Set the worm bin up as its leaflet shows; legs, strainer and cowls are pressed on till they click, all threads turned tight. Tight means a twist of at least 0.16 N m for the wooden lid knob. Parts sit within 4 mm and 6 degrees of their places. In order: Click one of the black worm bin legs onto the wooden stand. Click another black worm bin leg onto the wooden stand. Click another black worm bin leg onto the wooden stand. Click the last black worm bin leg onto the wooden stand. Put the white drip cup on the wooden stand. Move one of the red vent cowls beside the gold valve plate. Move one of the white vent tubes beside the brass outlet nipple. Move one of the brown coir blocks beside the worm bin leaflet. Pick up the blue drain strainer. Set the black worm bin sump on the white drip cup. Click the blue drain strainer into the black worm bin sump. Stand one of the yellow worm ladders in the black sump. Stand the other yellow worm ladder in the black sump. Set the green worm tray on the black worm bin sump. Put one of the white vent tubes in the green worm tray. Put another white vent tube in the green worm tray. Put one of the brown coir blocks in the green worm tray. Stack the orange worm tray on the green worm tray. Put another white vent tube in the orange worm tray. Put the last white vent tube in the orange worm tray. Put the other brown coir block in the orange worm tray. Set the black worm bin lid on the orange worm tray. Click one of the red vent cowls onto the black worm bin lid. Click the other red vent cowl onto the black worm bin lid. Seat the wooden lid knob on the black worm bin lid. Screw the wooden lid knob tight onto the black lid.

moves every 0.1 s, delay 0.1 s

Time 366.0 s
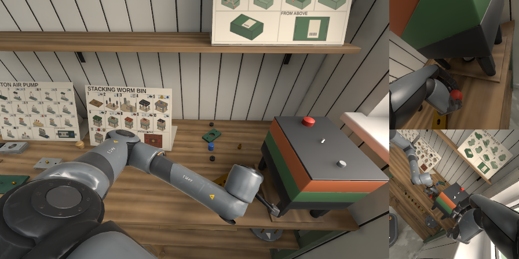C542 R600544239500600500484500599024t516526624i525567624m506567625r487540566e602557151 L548632318496600501436498423023t517474623i525436624m506434624r487460560e447584328 E530542

L494446512497504507500t503473491i499513496m500514495r500499498e502470513
L500452513495510506500t504471490i499515495m500515494r500499498
L504458512493516505500t504471489
L504458509493519503500r500499499
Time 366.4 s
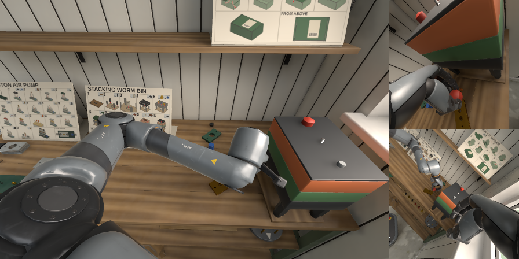C542 R600544239500600500484500599024t516526624i525567624m506567625r487540566e602557151 L547611323487599495426487434022t517474623i525436625m506433624r487459558e447572333 E530542

L502453505494521501500
L502448500495523500500
L503445495496524500500
L505444490497524500500
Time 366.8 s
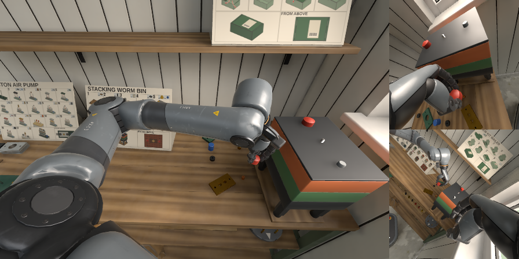C542 R600544239500600500484500599024t516526624i525567624m506567625r487540566e602557151 L548589323484599493409483463022t517474623i525436625m506433624r487458557e447562335 E530542

L508443485498525500500
L514445481497526499500
L521449481495526498500t503471490r500499499
L534463486493524496500
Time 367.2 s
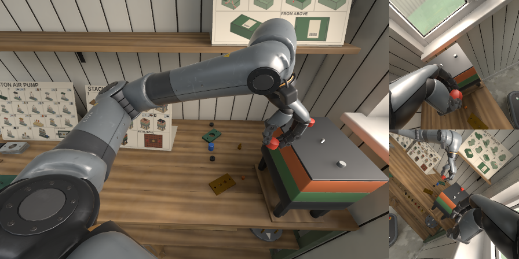C541 R600544239500600500484500599024t516526624i525567624m506567625r487540566e602557151 L554565316484599495401484501022t517474623i525436625m506433624r487458557e459553337 E530542

L547479492490522494500
L552496495492522493500
L549508495496522492500
L540513490500524492500
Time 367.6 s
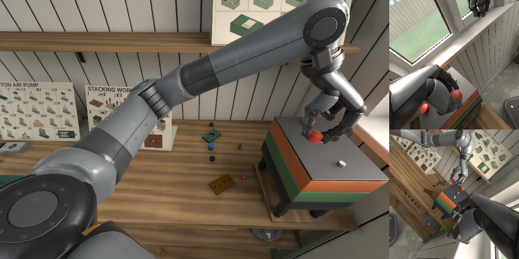C542 R600544239500600500484500599024t516526624i525567624m506567625r487540566e602557151 L574561313490599489407495535022t516474623i525436625m506433624r486457556e478554334 E530542

L531514484504526492500
L525515484506524493500
L521515488506521495500
L518516493504515496500e517500492
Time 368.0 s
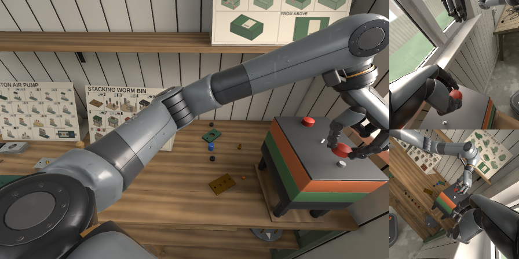C541 R600544239500600500484500599024t516526624i525567624m506567625r487540566e602557151 L587567307497600498425499566022t516474623i525436625m506433624r486457556e491556329 E530542

L514515497503510498500
L507510500
L502503500500501499500
L499500500
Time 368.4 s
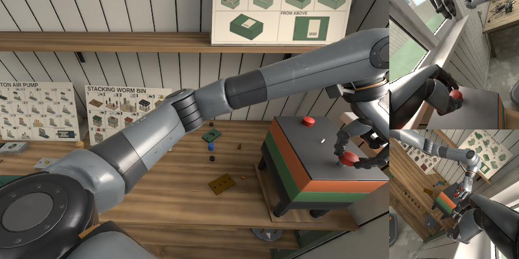C542 R600544239500600500484500599024t516526624i525567624m506567625r487540566e602556151 L591572306499600500431499573022t516474623i525436625m506433624r486457556e495555327 E530542

hold
hold
L500503502499500499500
L499506503498500499500
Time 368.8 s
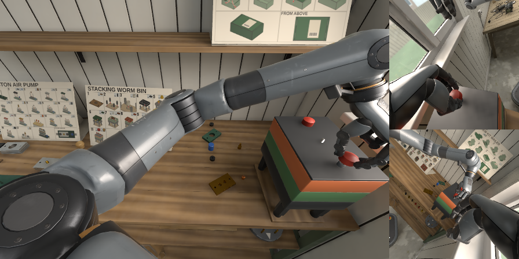C541 R600544239500600500484500599024t516526624i525567624m506567625r487540566e602556151 L591572306500600500431500573022t516474623i525436625m506433624r486457556e494556327 E530542

L498505503
L499503501
L500503500
L500504499
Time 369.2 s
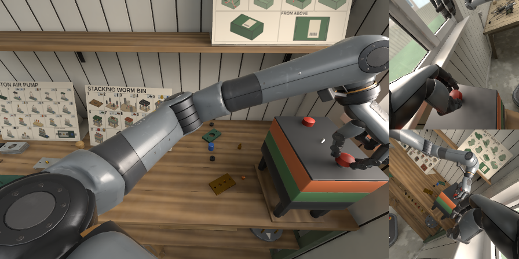C542 R600544239500600500484500599024t516526624i525567624m506567625r487540566e602556151 L590574307500600498431501573022t516474623i525436625m506433624r486457556e494558327 E530542

R500500500
hold
Lt505471490m500516493
hold
